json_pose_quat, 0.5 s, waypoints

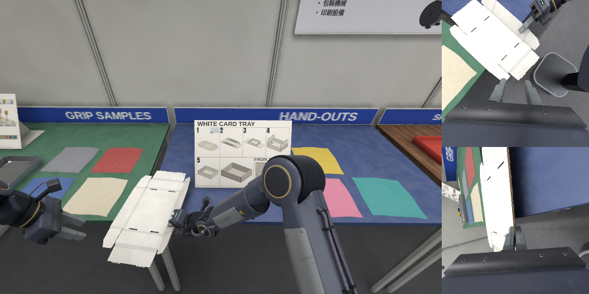R 487 180 823, 35 68 -64, -9 -66 -75, 2. L 380 400 973, 23 -41 -89, -86 -51 1, 40. Base. Camera 59 2 1510, 80 0 -61, 0 -100 0
{"right": {"position": [0.487, 0.180, 0.823], "rotation": [0.396, -0.899, 0.115, -0.145], "gripper": 0.002}, "left": {"position": [0.380, 0.400, 0.973], "rotation": [0.124, 0.843, -0.481, 0.205], "gripper": 0.040}, "base": [0.000, 0.000, 0.000]}

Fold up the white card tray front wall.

{"right": {"position": [0.488, 0.187, 0.827], "rotation": [0.262, -0.949, 0.099, -0.144], "gripper": 0.000}}
